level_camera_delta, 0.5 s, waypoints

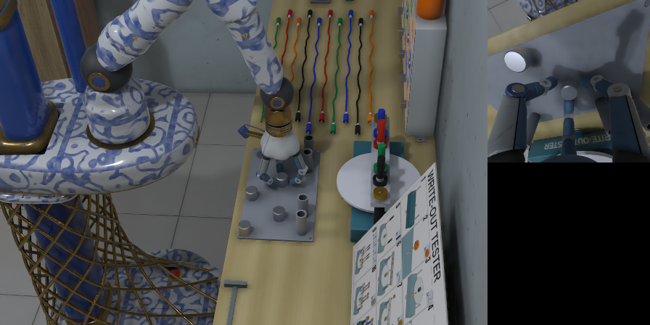R -5 1280 1312, 0 100 -1, 82 0 58, 42, tips 0 -29 146, 25 15 146, -25 14 147. Base. Camera 1302, -5 68 73, 100 7 0

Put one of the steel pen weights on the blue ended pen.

R500502500500500500491t500505500i496498500m504498500
